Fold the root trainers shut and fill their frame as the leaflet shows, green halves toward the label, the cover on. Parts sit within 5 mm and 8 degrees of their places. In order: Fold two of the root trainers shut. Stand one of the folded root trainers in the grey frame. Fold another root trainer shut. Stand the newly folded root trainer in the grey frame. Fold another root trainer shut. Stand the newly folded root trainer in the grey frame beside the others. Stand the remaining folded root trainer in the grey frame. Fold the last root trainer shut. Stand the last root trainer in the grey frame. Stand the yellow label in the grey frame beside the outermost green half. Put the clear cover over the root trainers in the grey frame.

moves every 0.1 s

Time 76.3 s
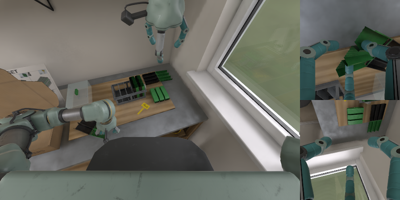C554 R511549335508596528524471593075t500454647i539522647m461523647e575495304 L443652308477597505430487430049t500532647i527485646m472482646e389595290 E500554

L523493549504470521500
L521492548503470523500
L519492544501472525500
L517492540499474527500
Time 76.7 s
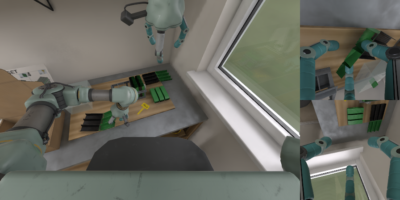C554 R511549335508596528524471593075t500454647i539522647m461523647e575495303 L450650324452588496462475411049t500532647i527485646m472482647e411583311 E500554

L513493531497480528500e580469535
L509494521497487525500e572472525
L499488509500494508500e522477511
L488480499504498488500e462487494
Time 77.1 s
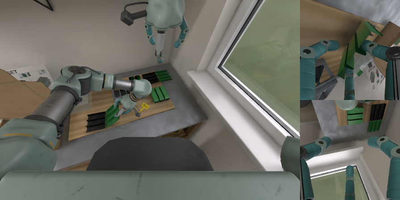C554 R511549335507596528524471593075t500454647i539522647m461523647e574495303 L452647332432571483487465407049t500532647i527485646m472482647e433573321 E500554

L473472492507500469500e405497473
L461467488510500458500e379508450
L452469487512500453500
L447474486512499451500
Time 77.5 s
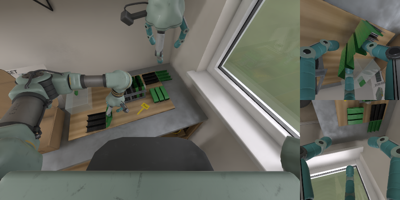C554 R511549335507596528524471593075t500454647i539522647m461523647e575495303 L443639329467594490476482405049t500532647i527485646m472482647e399573308 E500554

L445483486512499453500
L446490487512499456500
L458494491510500467500
L473496495508500479500
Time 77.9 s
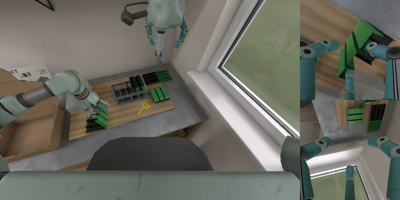C554 R511549335508596528524471593075t500454647i539522647m461523647e576495304 L428636325517599503474507404049t500532647i527485646m472482647e369578273 E500554

L488497499
L497499500502500496500
L500499500
hold
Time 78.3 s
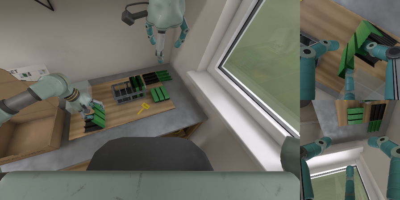C554 R511549335507596528524471593075t500454647i539522647m461523647e576496304 L425635325525597507475513404049t500532647i527485646m472482647e366577267 E500554

hold
hold
hold
hold
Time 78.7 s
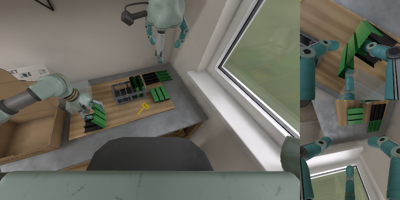C554 R511549335508596528524471593075t500454647i539522647m461523647e576495304 L425635325525596507475513404049t500532647i527485646m472482647e366576266 E500554

L502499498
hold
hold
hold
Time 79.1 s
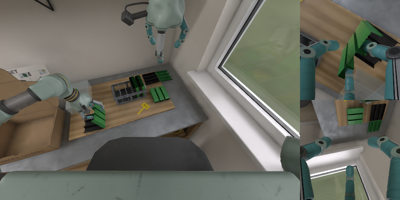C554 R511549335508596528524471593075t500454647i539522647m461523647e575495304 L425635325525597507475513404049t500532647i527485646m472482647e365576266 E500554

L500498499500500501500
L497496498499500505500m500501500
L492494497497500511500t500501500m499500500
L483490494494500522500t500502500i502499500m498499500
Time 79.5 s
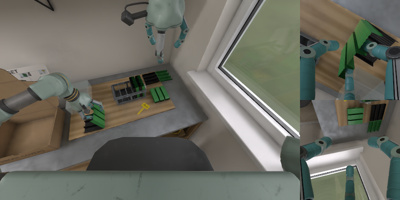C554 R511549335508596528524471593075t500454647i539522647m461523647e576495304 L424635325521598505474511404049t500533647i527485646m471482647e366576268 E500554

L471489491492500532500t500503500i503498500m497498500
L454495488492500537500t500504500i504498500m496498500
L440506485492500536500t500511500i510494501m490495500
L432519483492500532500t500510500m492497500
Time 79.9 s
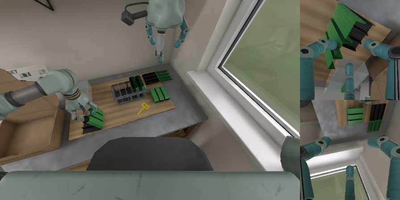C554 R511549335508596528524471593075t500454647i539522647m461523647e575495304 L410634321485599496474492404060t500538647i532482646m466479647e368572274 E500554

L434530483493500527500
L451536486495500519500i503498500
L471538491i502499500
L489532496
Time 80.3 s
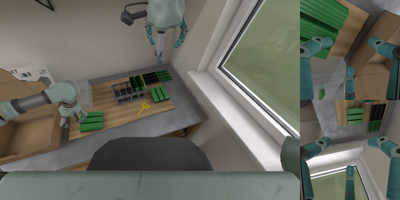C554 R511549335508596528524471593075t500454647i539522647m461523647e576495304 L391645316461592489478480405074t500545647i539478647m461477647e368575272 E500554

L499526499
L503522499
L502519499500501501500
L501503498i505496502
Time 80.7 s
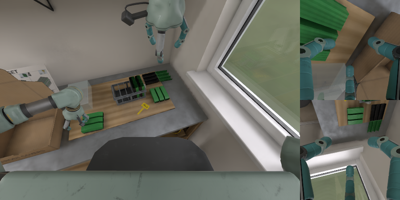C554 R511549335507596528524471593075t500454647i539522647m461523647e575496304 L390652317461591490477480405068t500545647i532482644m461477647e368579272 E500554

L499485497500500500500i510494503
L500482497502499488500i513492504
L503486498506499474500i511494502
L505492499509500464500i501500500
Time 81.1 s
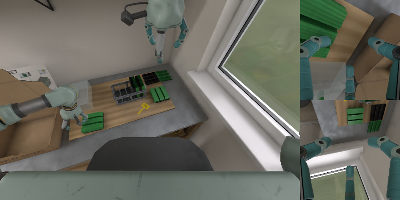C554 R511549335508596528524471593075t500454647i539522647m461523647e575495304 L391649316471595491476484404077t500545647i542475648m461477647e366575267 E500554

L507495500511500460500i498502499
L507496501511501460500i496502499
L506496502511500461500
L504497503509500470500
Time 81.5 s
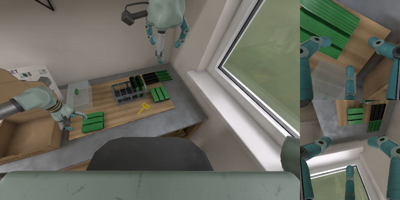C554 R511549335507596528524471593075t500454647i539522647m461523647e576496304 L394649316515599502473506404075t500545647i540477647m461477647e359569253 E500554

L502497503507499480500
L502498502504500490500
hold
hold
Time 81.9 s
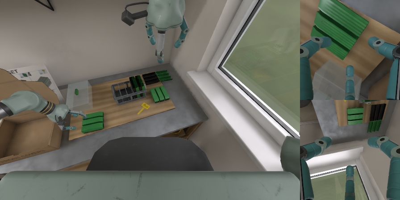C554 R511549335508596528524471593075t500454647i539522647m461523647e576496304 L395648318532594508476517404075t500545647i540477647m461477647e358566249 E500554

L501498498
hold
hold
L502513499500499497500
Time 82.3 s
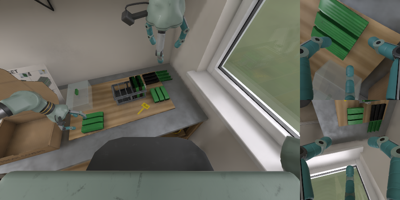C554 R511549335508596528524471593075t500454647i539522647m461523647e576496304 L395648317533594509476517405075t500545647i540477647m461477647e358566249 E500554

L506526500501499494500
L516533502502499491500
L524529504503500489500
L523520504504500487500
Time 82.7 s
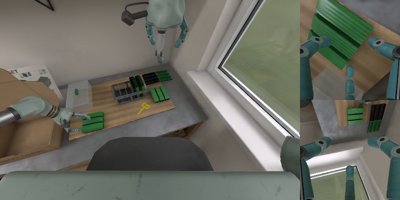C554 R511549335508596528524471593075t500454647i539522647m461523647e576496304 L399657318540591510478520405075t500545647i539477647m461477647e360572251 E500554

L517511503504500487500
L510496501
L509481501501500497500
L515464503500500503500
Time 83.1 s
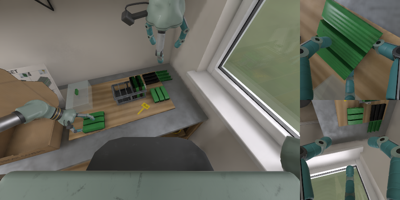C554 R511549335508596528524471593075t500454647i539522647m461523647e576496304 L404658319550585513481526405075t500545647i539477647m461477647e360574251 E500554

L524453505499500506500
L534450507498500508500
L542453509497500509500
L550461512497500509500
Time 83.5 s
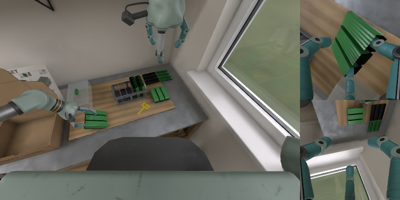C554 R511549335508596528524471593075t500454647i539522647m461523647e576496304 L413644322544589511479522405075t500545647i539477647m461477647e360570253 E500554

L555470514498500509500
L556482514498500508500
L552491512498500508500
L539497508
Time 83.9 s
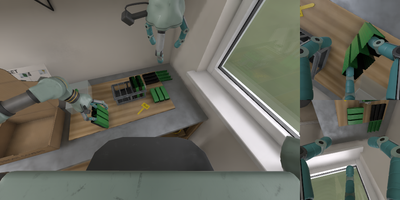C554 R511549335508596528524471593075t500454647i539522647m461523647e575496304 L430636326535593509477517404075t500545647i539477647m461477647e365575267 E500554

L525500505
L512500501500499501500
hold
hold
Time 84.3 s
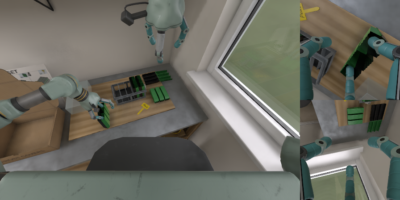C554 R511549335508596528524471593075t500454647i539522647m461523647e575495304 L436637328532594508477516404075t500545647i539477647m461477647e368578272 E500554

hold
hold
hold
L500500499t500491500i493505500m507504500
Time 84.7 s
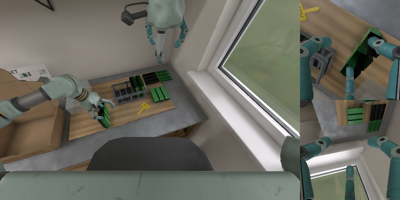C554 R511549335508596528524471593075t500454647i539522647m461523647e575495304 L436637328532594508477516404075t500545647i539477647m461477647e369578272 E500554

L497501498500500501500t500488500i490506500m510506500
L495502497t500487500i490506500m511506500
L494502497t500488500i489506500m511506500
L494503497500501501500t500494500i495503500m505503500
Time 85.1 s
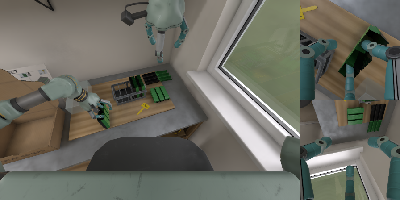C554 R511549335508596528524471593075t500454647i539522647m461523647e575495304 L435638328532595508477516404049t500532647i529483647m471482647e368578271 E500554

L495503498t500500499i495503500m500501500
L497498499t500496498i497502499m503505498
L499488500t500491497i493504497m509508496
L501466501t500487496i489507495m514511494
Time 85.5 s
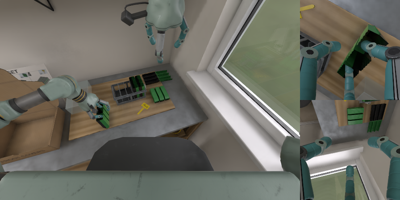C554 R511549335508596528524471593075t500454647i539522647m461523647e575496304 L433638327531595508476516404044t500530647i523487646m473482647e368577271 E500554

L503444502t500486496i489506495m515512494
L508427508
L514421516501499501500i497502499m512514495
L525427531502498502500m511516495
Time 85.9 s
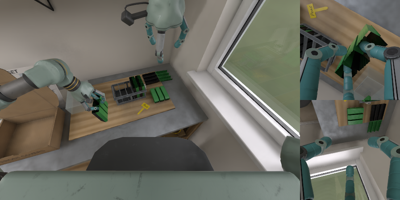C554 R511549335508596528524471593075t500454647i539522647m461523647e576495304 L435617330531595508476516404034t500528646i513493641m476480646e368568275 E500554

L534441545503497503500
L542464558504496504500
L547484566505496505500e554499563
L549497569505495505500
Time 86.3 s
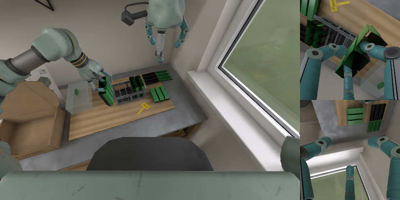C554 R511549335508596528524471593075t500454647i539522647m461523647e575496304 L446603347527596513479519404034t500528647i513493641m475480646e380563294 E500554

L550502569505496505500
L547502566505496504500m511517494
L543501559505496504500
L532500544505497503500
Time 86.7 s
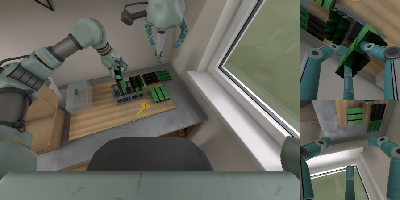C554 R511549335508596528524471593075t500454647i539522647m461523647e575495303 L461603370521596518482522404034t500529647i513493642m475480646e400563311 E500554

L521500527
L510500512
hold
L500499500501499500500
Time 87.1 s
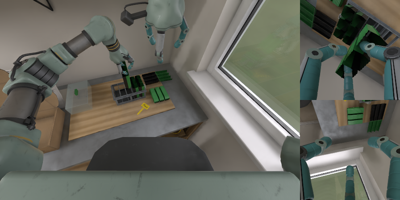C554 R511549335507596528524471593075t500454647i539522647m461523647e575495303 L466604377519596521483524404034t500529647i513493642m475480646e407563315 E500554

Lm510518494
hold
hold
L501509498499498500500
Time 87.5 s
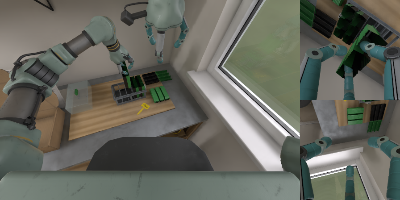C554 R511549335508596528524471593075t500454647i539522647m461523647e575495303 L466604378519596522484525404034t500529647i513493642m474481647e408563315 E500554

L501519498498496501500
L501526497497495501500
L501526498
L501520498
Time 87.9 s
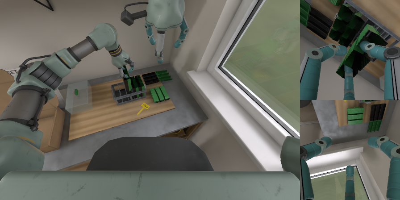C554 R511549335508596528524471593075t500454647i539522647m461523647e575495303 L466611377517596520488522403034t500529647i513493642m474481647e408566315 E500554

L501515498
L501510498499500499500
L501508499497500499500
L500507501495500498500
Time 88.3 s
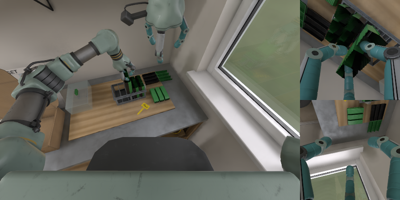C554 R511549335508596528524471593075t500454647i539522647m461523647e575495303 L467616377518597519489521403034t500529647i513493642m474481647e409569314 E500554

L499508504493500498500
L497512507492500497500
L496518509492500497500
L497527507494500497500
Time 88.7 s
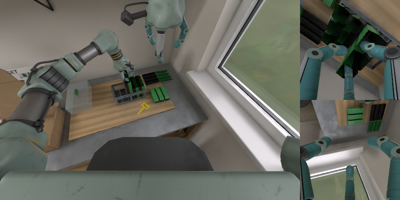C554 R511549335508596528524471593075t500454647i539522647m461523647e575495303 L466620379521597510489513401034t500529647i513493642m474481647e413570316 E500554

L499533504496500498500
L500532500
L500527499
L500519498
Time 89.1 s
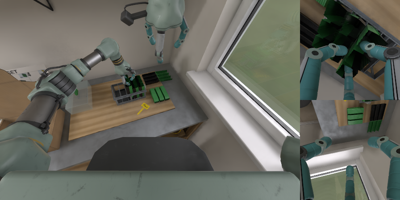C554 R511549335508596528524471593075t500454647i539522647m461523647e575495303 L465631380523597506489509401034t500529647i513493642m474481647e416576315 E500554

L500514498
L501512498
L500512499m509518494
L501509499
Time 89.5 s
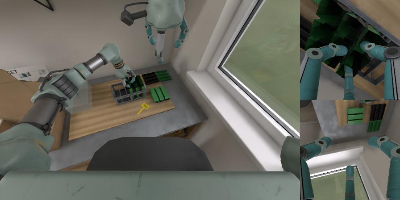C554 R511549335508596528524471593075t500454647i539522647m461523647e575495303 L465636380523597507489509401034t500529647i513493641m474481647e416579315 E500554

hold
Li500499500
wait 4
L499499499
hold
hold
L499496499t500490497m509509497
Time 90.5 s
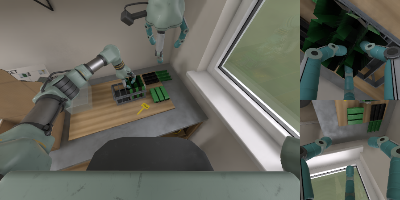C554 R511549335507596528524471593075t500454647i539522647m461523647e575495303 L465637381523597507489509401035t500529647i513492642m474482647e417580315 E500554

L499491499t500497499m502505499
L500483500t500501500i501500500m499500500
L500475500t500502500i502499500m498500500
L501462497t500503500i503498501m497499500
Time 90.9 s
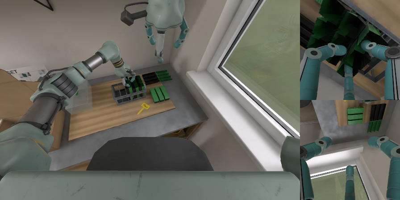C554 R511549335508596528524471593075t500454647i539522647m461523647e575495303 L465633381523597507489509401039t500532647i514492642m472480647e416578315 E500554

L501453491502500501500t500504500i504497501m496499500
L504458475505500502500t500511499i517490503m489496499
L505471458508500503500t500513500i521488504m488496500e467495487
L506484445511500504500t500509500i519490503m493498500
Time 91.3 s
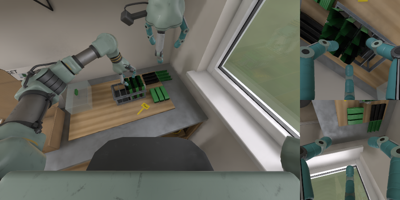C554 R511549335507596528524471593075t500454647i539522647m461523647e575495303 L466620373520597513489515402067t500544647i531482646m462477647e409572314 E500554

L506489436513500504500t500504500m497500500
L507490431514500505500i506497501
L507491441511501504500
L506493458507501503500
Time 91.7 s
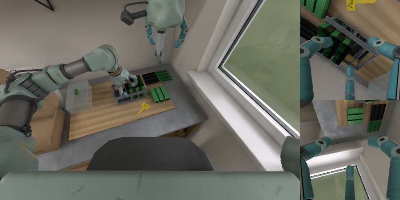C554 R511549335508596528524471593075t500454647i539522647m461523647e575495304 L468617354515595527488529405074t500546647i539478647m461477647e397571308 E500554

L504495478503500501500
hold
L501499497500500500500
hold
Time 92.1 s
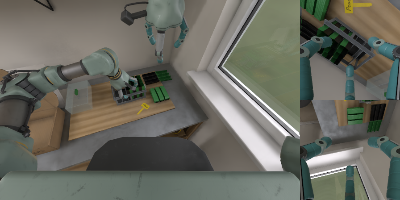C554 R511549335508596528524471593075t500454647i539522647m461523647e575495303 L468617350514595529488531406075t500546647i539477647m461477647e395571307 E500554

hold
hold
B500500502
B500501511
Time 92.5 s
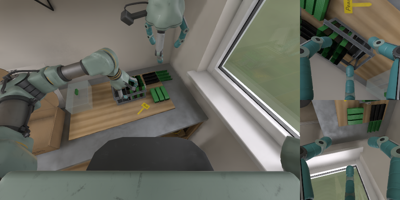C554 R511549335508596528524471593075t500454647i539522647m461523647e575495303 L468617350514595529488531406075t500546647i539477647m461477647e396571307 E500554

B500503525
B500505540
B500506553
B500507564
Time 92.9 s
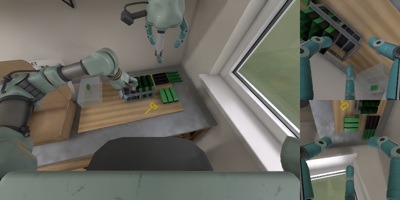C554 R511549335507596528524471593075t500454647i539522647m461523647e577495302 L468617350514595529488531406075t500546647i539477647m461477647e397571309 E500554

B500508572
B500509577
B500509579
L501498498 B499509577
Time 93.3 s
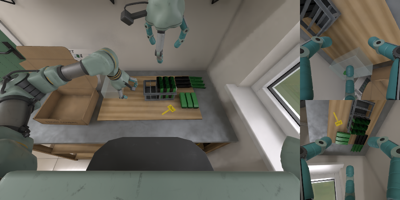C554 R511549335508596528524471593075t500454647i539522647m461523647e578495301 L468617350515595529488531406075t500546647i539477647m461477647e398571309 E500554

B499508572
B500507564
B500506553
B500505540
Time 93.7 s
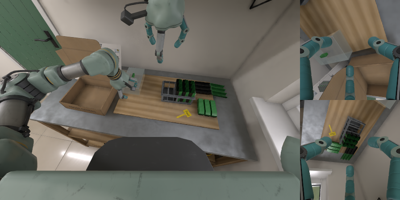C554 R511549335508596528524471593075t500454647i539522647m461523647e577495302 L469617350515595529488531406075t500546647i539477647m461477647e398571308 E500554

B500503525
B500501512
B500501510
B501502520
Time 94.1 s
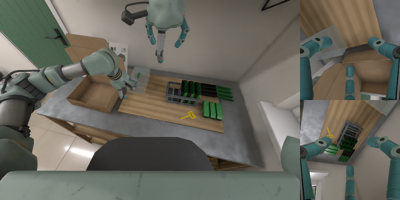C554 R511549335507596528524471593075t500454647i539522647m461523647e576495303 L468617350514595529488531406075t500546647i539477647m461477647e396571307 E500554

B503503536
B503504551
B504506562
B504507571
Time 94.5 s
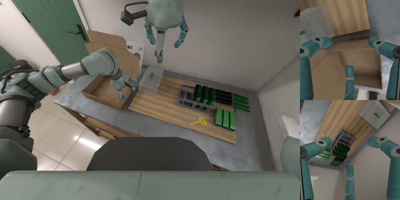C554 R511549335507596528524471593075t500454647i539522647m461523647e577495301 L468617350514595529488531406075t500546647i539477647m461477647e397571309 E500554

B504508576
B504508578
B504508577
B504507573
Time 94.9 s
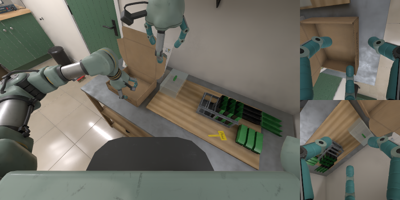C554 R511549335508596528524471593075t500454647i539522647m461523647e578495301 L468617350515595529488531406075t500546647i539477647m461477647e398571309 E500554

B504506567
B503505556
B502504544
B502503529
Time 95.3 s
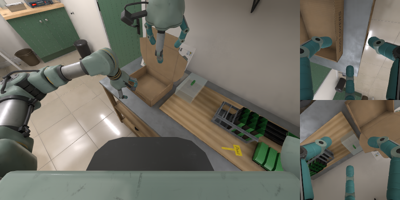C554 R511549335508596528524471593075t500454647i539522647m461523647e577495302 L469617350515595529488531406075t500546647i539477647m461477647e397571307 E500554

B501501515
hold
hold
hold
